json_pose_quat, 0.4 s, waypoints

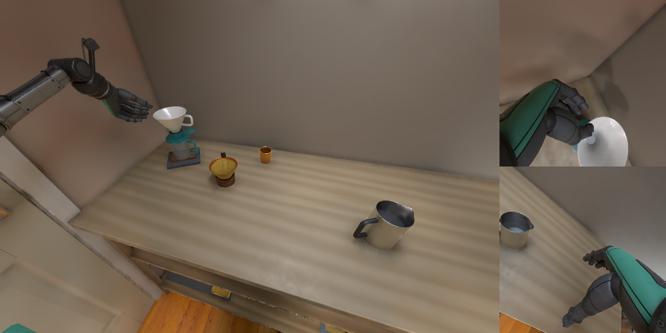R 364 -432 232, 0 0 -100, 100 0 0, 96, tips 15 -12 123, 21 106 124, 4 106 125, -13 107 122, -28 104 102. L 652 555 237, 63 -52 -58, -24 -84 49, 24, tips 15 -27 125, 21 -66 125, 4 -66 126, -12 -67 121, -27 -68 110. Base. Head 15 33. Camera 144 24 479, 73 22 -64, 26 -96 -4
{"right": {"position": [0.364, -0.432, 0.232], "rotation": [0.000, 0.707, 0.707, 0.000], "gripper": 0.096, "thumb": [0.015, -0.012, 0.123], "index": [0.021, 0.106, 0.124], "middle": [0.004, 0.106, 0.125], "ring": [-0.013, 0.107, 0.122], "little": [-0.028, 0.104, 0.102]}, "left": {"position": [0.652, 0.555, 0.237], "rotation": [0.286, 0.889, -0.018, 0.358], "gripper": 0.024, "thumb": [0.015, -0.027, 0.125], "index": [0.021, -0.066, 0.125], "middle": [0.004, -0.066, 0.126], "ring": [-0.012, -0.067, 0.121], "little": [-0.027, -0.068, 0.110]}, "base": [0.000, 0.000, 0.000], "head": [0.270, 0.568]}

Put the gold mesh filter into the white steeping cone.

{"left": {"position": [0.647, 0.559, 0.256], "little": [-0.027, -0.069, 0.110]}}
